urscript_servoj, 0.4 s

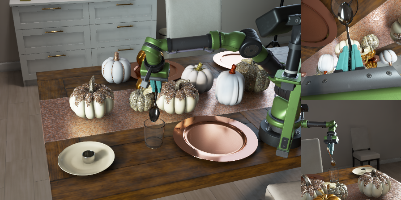R joints -55 44 -30 57 -44 112 70, 437 246 984, 13 -46 -88, 96 26 0, 9. Camera -71 1332 1552, 39 -80 -46, -89 -45 2
servoj([-0.9601, 0.7655, -0.5237, 0.9908, -0.7597, 1.9465, 1.2177])
rq_move(230)

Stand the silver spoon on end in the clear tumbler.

servoj([-0.9573, 0.8421, -0.4151, 1.0181, -0.9103, 1.9202, 1.3489])
rq_move(255)
